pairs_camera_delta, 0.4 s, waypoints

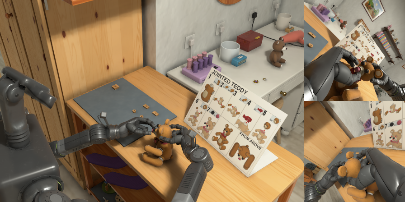R 54 132 1279, -85 -4 52, 46 -54 71, 34, tips 14 19 123, 14 91 124, 6 45 63, -10 43 56, -22 41 51. L -5 121 1320, 89 26 -37, -46 55 -70, 23, tips 15 -28 124, 24 -65 126, 6 -66 125, -10 -41 65, -22 -39 58. Base. Camera 1028, -1 -80 -61

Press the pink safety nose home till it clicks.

R: position x=+0 y=+0 z=+0 rotation rx=-0.1 ry=+0.0 rz=+0.0 grip=-15 thumb thumb_x=+3 thumb_y=+38 thumb_z=-14 index index_x=+7 index_y=-57 index_z=-15 middle middle_x=+0 middle_y=-1 middle_z=+1 ring ring_x=+0 ring_y=+0 ring_z=+0 little little_x=+0 little_y=+0 little_z=+0 | L: position x=-3 y=-1 z=+2 rotation rx=-0.1 ry=+0.8 rz=+0.6 grip=+1 thumb thumb_x=+0 thumb_y=+0 thumb_z=+0 index index_x=+0 index_y=+0 index_z=+0 middle middle_x=+0 middle_y=+0 middle_z=+0 ring ring_x=+0 ring_y=+0 ring_z=+1 little little_x=+1 little_y=+0 little_z=+1 | base forward=+0 left=+0 turn_left=+0.0
